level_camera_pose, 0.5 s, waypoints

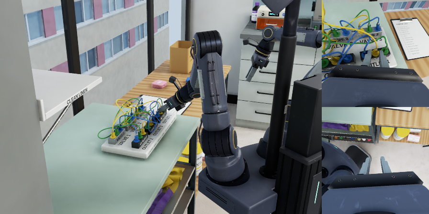R 404 576 1655, -37 93 6, 17 0 99, 30. L 4 703 1589, -63 63 46, 59 0 81, 21. Base. Camera 788, 0 40 92, 100 1 0
R601644664463593506517500599030 L501676647437563546559500581021 B500500500

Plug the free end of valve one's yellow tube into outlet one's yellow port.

R601644663 L518661628431562536547501588021
